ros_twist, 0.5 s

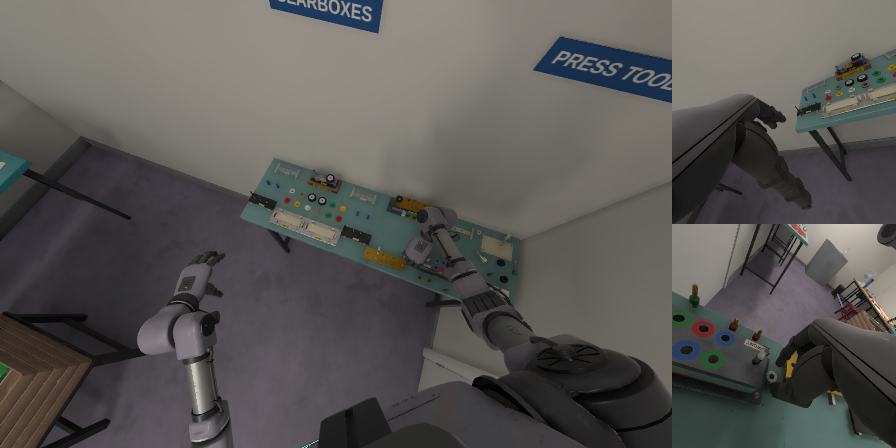R 293 -376 35, 0 1 -100, -59 81 0, 12, tips 15 27 124, 22 65 126, 5 43 75, -11 40 67, -27 38 59. L 435 276 231, 21 -9 -97, -94 24 -23, 96, tips 15 12 123, 26 -105 124, 5 -106 125, -16 -106 122, -40 -102 103. Base. Camera 212 -19 933, 34 -13 -93, -35 -94 0

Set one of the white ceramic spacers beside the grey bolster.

right_twist: {linear: {x: -0.002, y: 0.000, z: -0.038}, angular: {x: -0.01, y: 0.00, z: 0.00}}
right_gripper: {position: 0.012}
right_thumb: {thumb_x: 0.000, thumb_y: 0.000, thumb_z: 0.000}
right_index: {index_x: 0.000, index_y: 0.000, index_z: 0.000}
right_middle: {middle_x: 0.000, middle_y: 0.000, middle_z: 0.000}
right_ring: {ring_x: 0.000, ring_y: 0.000, ring_z: 0.000}
right_little: {little_x: 0.000, little_y: 0.000, little_z: 0.000}
left_twist: {linear: {x: 0.000, y: 0.000, z: 0.000}, angular: {x: 0.00, y: 0.00, z: 0.00}}
left_gripper: {position: 0.096}
left_thumb: {thumb_x: 0.000, thumb_y: 0.000, thumb_z: 0.000}
left_index: {index_x: 0.000, index_y: 0.000, index_z: 0.000}
left_middle: {middle_x: 0.000, middle_y: 0.000, middle_z: 0.000}
left_ring: {ring_x: 0.000, ring_y: 0.000, ring_z: 0.000}
left_little: {little_x: 0.000, little_y: 0.000, little_z: 0.000}
cmd_vel: {linear: {x: 0.000, y: 0.000}, angular: {z: 0.000}}
